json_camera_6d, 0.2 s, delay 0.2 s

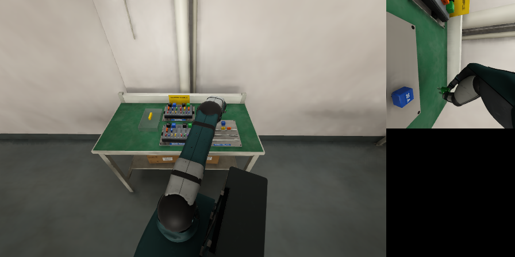R 242 -137 1114, 62 33 71, -37 -67 64, 0, tips 15 38 124, 16 56 125, 7 44 63. Base. Head -68 46. Camera 1618, 0 -69 -72
{"arm": {"position": [0.242, -0.137, 1.114], "rotation": [-0.691, 0.661, 0.292, -0.372, -0.671, 0.642], "gripper": 0.000, "thumb": [0.015, 0.038, 0.124], "index": [0.016, 0.056, 0.125], "middle": [0.007, 0.044, 0.063]}, "base": [0.000, 0.000, 0.000], "head": [-1.184, 0.804]}

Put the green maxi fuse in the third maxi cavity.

{"arm": {"position": [0.243, -0.137, 1.114], "rotation": [-0.691, 0.662, 0.292, -0.372, -0.671, 0.642], "gripper": 0.000, "thumb": [0.017, 0.053, 0.118], "index": [0.019, 0.040, 0.118], "middle": [0.007, 0.044, 0.063]}, "base": [-0.109, -0.012, 0.234], "head": [-1.182, 0.804]}
